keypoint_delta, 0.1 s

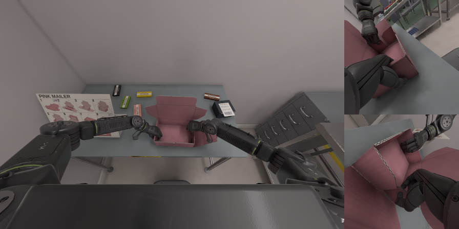R 128 688 348, 6 92 38, -99 0 14, 0, tips 14 29 91, 16 41 91, 5 38 53, -9 36 47, -18 35 43. L -109 714 292, 0 99 -11, -100 0 -4, 9, tips 12 -34 104, 18 -54 105, 4 -57 105, -10 -55 102, -23 -60 91. Base. Head 0 56. Camera 735, 0 83 56, 100 0 0

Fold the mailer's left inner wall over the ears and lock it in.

R500501501499499500499499500t502516492i504485485m500500500r500499500l500500500 L500515502507498493489499492t501495498i500501500m500501500r500501500l500500500 B500500500
